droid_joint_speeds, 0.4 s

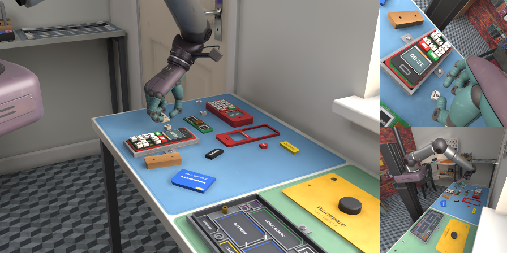R joints 25 75 34 66 -26 84 -156, 516 -52 22, 0 0 -100, -97 25 0, 9, tips 18 30 106, 18 64 108, 6 44 74, -10 40 66, -21 39 60. Torso joints 745. Base. Camera -260 -647 450, 76 51 -41, 56 -83 0

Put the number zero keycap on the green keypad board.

[-0.01, 0.06, -0.02, -0.04, -0.02, -0.03, -0.01, 0.91, 0.000, 0.000, 0.000, 0.000, 0.000, 0.000, 0.000, 0.000, 0.000, 0.000, 0.000, 0.000, 0.000, 0.000, 0.000, 0.000, 0.000, 0.000, 0.000]
